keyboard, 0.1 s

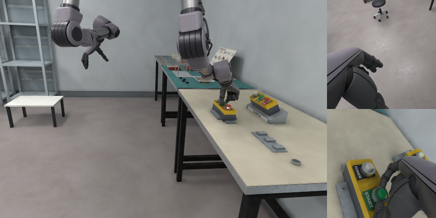R 333 350 1078, -1 100 0, 71 0 71, 14, tips 15 26 108, 23 66 109, 5 44 73, -11 40 65, -27 38 58. L -375 188 1274, 23 92 33, 95 -28 13, 96, tips 15 12 123, 26 -105 124, 5 -106 125, -16 -106 122, -40 -102 103. Base. Camera 1211, 1 34 94, 100 -4 0

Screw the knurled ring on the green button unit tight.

R> a1 s1 e9 x14 middle 0 0 -1 ring 0 0 -1 little 0 0 -1
